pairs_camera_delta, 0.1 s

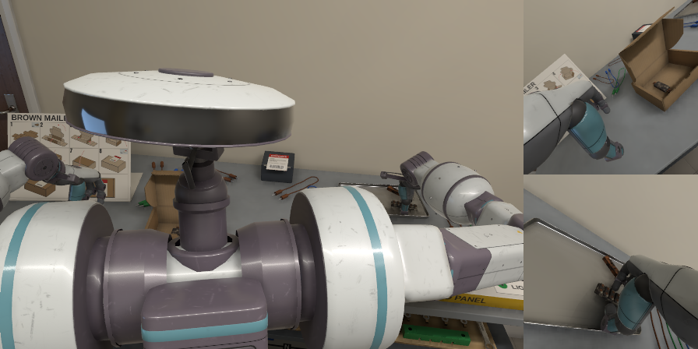R 501 115 1447, 5 87 50, 33 -48 81, 18, tips 24 31 133, 25 84 135, 9 54 93. L -485 96 1162, -2 85 53, -27 50 -82, 49, tips 21 -10 153, 21 -105 155, 9 -54 93. Base. Camera 1711, 3 -85 -53

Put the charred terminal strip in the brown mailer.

R: position x=+1 y=+4 z=+2 rotation rx=+0.4 ry=+0.0 rz=-0.2 grip=-4 thumb thumb_x=+0 thumb_y=+2 thumb_z=+0 index index_x=+0 index_y=-5 index_z=+0 middle middle_x=+0 middle_y=+0 middle_z=+0 | L: position x=+1 y=+0 z=+0 grip=+1 thumb thumb_x=+0 thumb_y=+0 thumb_z=+0 index index_x=+0 index_y=+0 index_z=+0 middle middle_x=+0 middle_y=+0 middle_z=+0 | base forward=+0 left=+0 turn_left=+0.0
